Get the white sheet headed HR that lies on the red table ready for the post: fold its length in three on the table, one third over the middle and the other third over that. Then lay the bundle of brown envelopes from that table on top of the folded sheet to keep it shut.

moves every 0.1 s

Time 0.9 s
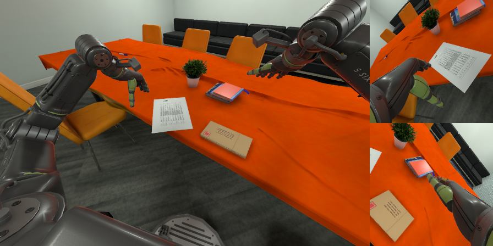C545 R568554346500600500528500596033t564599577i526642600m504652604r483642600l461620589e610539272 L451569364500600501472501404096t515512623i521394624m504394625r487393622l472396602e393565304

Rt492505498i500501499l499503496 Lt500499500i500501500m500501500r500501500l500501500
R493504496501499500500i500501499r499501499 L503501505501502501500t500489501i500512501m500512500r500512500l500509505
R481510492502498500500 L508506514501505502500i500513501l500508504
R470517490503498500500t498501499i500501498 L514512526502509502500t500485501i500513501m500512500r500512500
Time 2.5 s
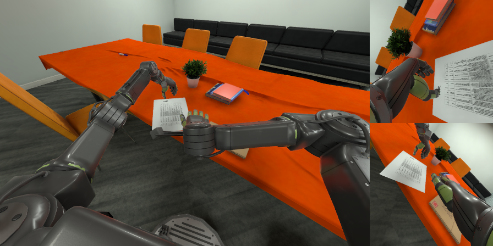C545 R503592327500597524508476597029t555604574i527642599m505653602r482645597l460623585e578550293 L476602416489598519420503441049t515485624i521421625m504421625r488420622l473418610e436568325

R453529484505496499500e453513511 Le500507499
R453527484505496499500e453529507 L501498499501500500500
R454528484505495500500i500499500e456543501
R454529485505495500500i500503496e458548495
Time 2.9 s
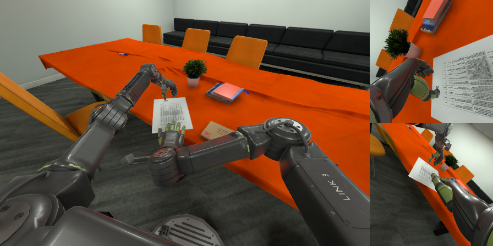C545 R482605321500595532501468595028t555604574i526640601m505653602r482645597l460623585e558561296 L476603416490597521419504442050t515486624i521421625m504421625r488420622l473418610e436569325

R456529485505496500500e459545490
R465532487504497500500e466527491
R478537491503498500500e475508495
R489536496i500499500e485500498
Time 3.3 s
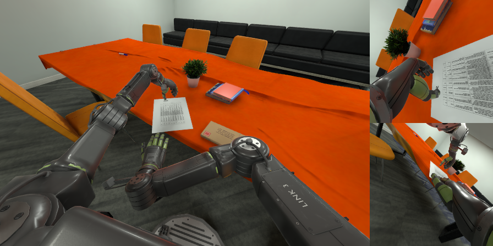C545 R467619316499593537496463593028t555604574i526641600m505653602r482645598l460623585e543573293 L476603416490597521419504442050t515486624i521421625m504421625r488420622l473418610e437569325

R497529498501499501500i501503496e491501498
R501518499e496501499
R501506499
hold
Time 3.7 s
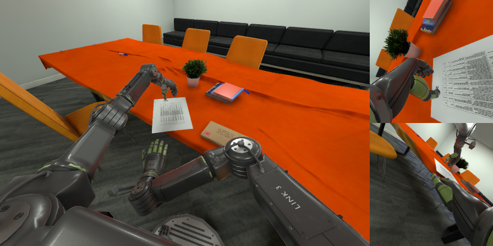C545 R465628316498593538496462592028t555604574i527641600m505653602r482645598l460623585e540573292 L476603416490597521419504442050t515486624i521421625m504421625r488420622l473418610e437569325

Ri500499500
Ri500503497
hold
hold
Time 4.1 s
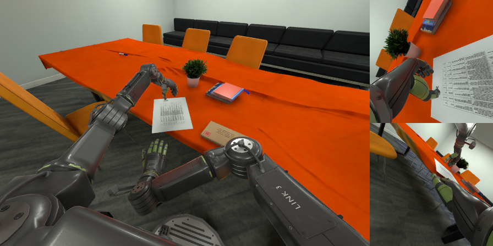C545 R465628316498593538496462592028t555604574i527641600m505653602r482645598l460623585e540573293 L476603416490597521419504442050t515486624i521421625m504421625r488420622l473418610e437569325

R501498498i500500499 L501498498
Ri500500499 L501497497
Ri500500499
Ri500503496
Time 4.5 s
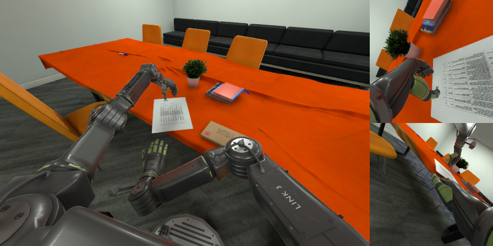C545 R466628315498593538496462592028t555604574i526640602m505653602r482645598l460623585e540573293 L476602416490597521419504442050t515486624i521421625m504421625r488420622l473418610e436569325

L500499499
L500501499
L501509500499500500500
R501499499 L501516500499500501500
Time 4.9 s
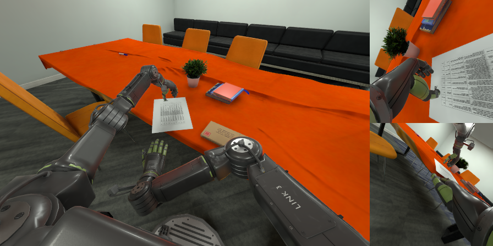C545 R466628316498593538496462592028t555604574i526640601m505653602r482645598l460623585e540573293 L476606416490597520419503442050t515486624i521421625m504421625r488420622l473418610e437569325

L501516500
L500511500
L500505499
L500502499
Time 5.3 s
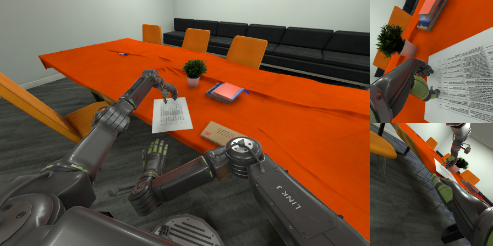C545 R466628316498593538496462592028t555604574i526640601m505653602r482645598l460623585e540573293 L476610417489597520419503442049t515486624i521421625m504421625r488420622l473418610e438571325

hold
hold
L501501499499501500500
L505502497499505500500
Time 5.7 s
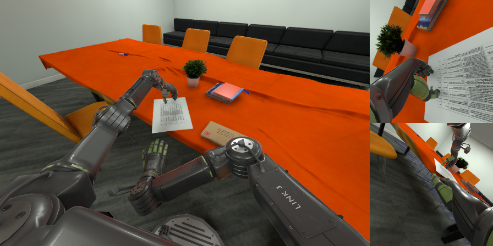C545 R466628316498593538496462592028t555604574i526640601m505653602r482645598l460623585e540573293 L476610417490598519418503443050t515486624i521421625m504421625r488420622l473418610e439571325

L510502494500508501500
L515502492500511501500
L517502491500513500500t501499500i501499500
L516503491499513500500
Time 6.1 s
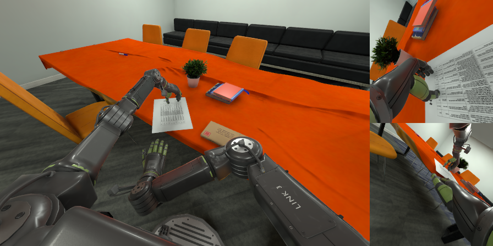C545 R466628316498593538496462592028t555604574i526641601m505653602r482645598l460623585e540573293 L481610415492597522411503455050t514487624i520422625m504421625r488420622l473418610e441570325

L513503493499510500500t501498500
L508503495499506500500
L503503497i502498500
Lt502497501i502497501
hold
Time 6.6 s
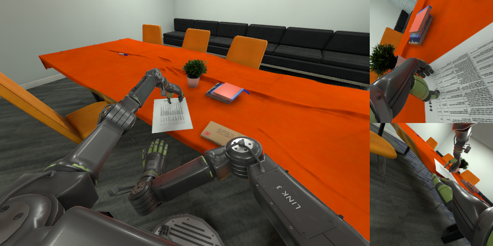C545 R466628316498593538496462592028t555604574i526641601m505653602r482645598l460623585e540573293 L484610414495597522407503464051t514487624i521421625m504421625r488420622l473418610e444569326

L502501498499499500500t503496500
L502496498498494500500
L501490499497488499500
L497487502496482497500t500501500i499500500
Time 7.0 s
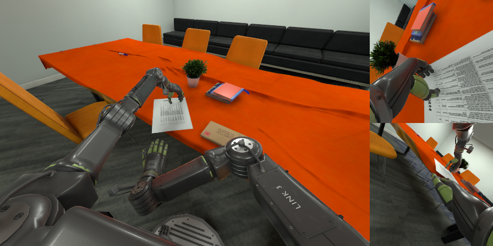C545 R466628316498593538496462593028t555604574i526641601m505653602r482645598l460623585e540573292 L485608413493598518411502455048t516483624i522419626m504421625r488420622l473418610e443569325

Ri500499500 L495490504495477496500t499502500
Ri501503496 L494494505494475495500i499501499
L494497506494475495500
L494498506494476496500t499501500i500501500
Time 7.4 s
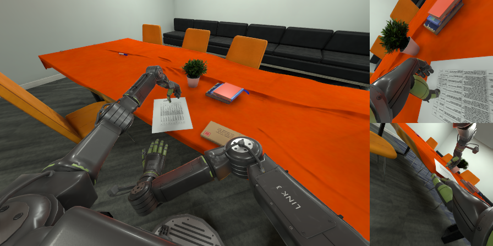C545 R466628315498593538496462592028t555604574i527640601m505653602r482645598l460623585e540573293 L482606415496600507432503426049t516485624i521420625m504421625r488420622l473418610e442568326

L495500504495478497500
Ri500503496 L496504503496484497500
Ri500499500 L497509501498490498500
Ri500503496 L499509500499495500500
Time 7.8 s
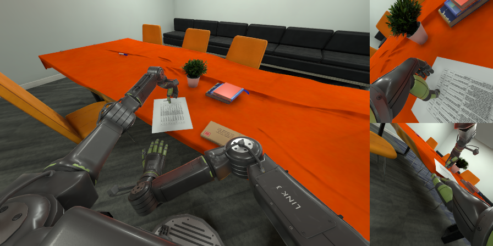C545 R466628315498593538496462592028t555604574i527640601m505653602r482645598l460623585e540573293 L480609417499600500453500412049t515486624i521421626m504421625r488420622l473418610e444568326

L500507499
hold
hold
Ri500499500 Li500499500
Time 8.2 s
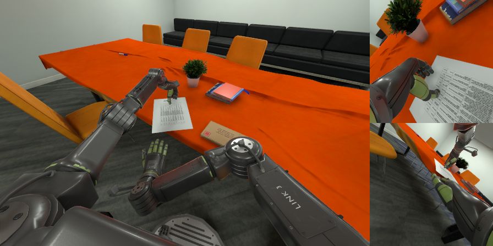C545 R466628316498593538496462592028t555604574i526641600m505653602r482645598l460623585e540573293 L480610417499600500454500411049t515486624i521422625m504421625r488420622l473418610e444569326

Ri500503496
Li500498500
L501502498500500500500
L502502497501501499500
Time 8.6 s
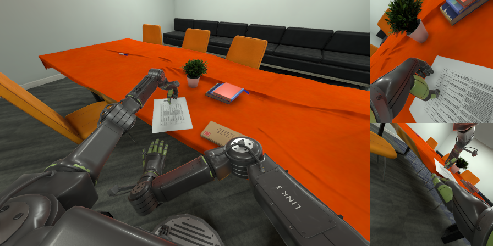C545 R466628316498593538496462592028t555604574i526641600m505653602r482645598l460623585e540573293 L480610417500600501454501411049t515486624i521422625m504421625r488420622l473418610e444569326

L506502495501505500500
Ri500499500 L510502492500509500500
Ri501503496 L515502490499512500500
L518502489499513500500t503500500i500501500
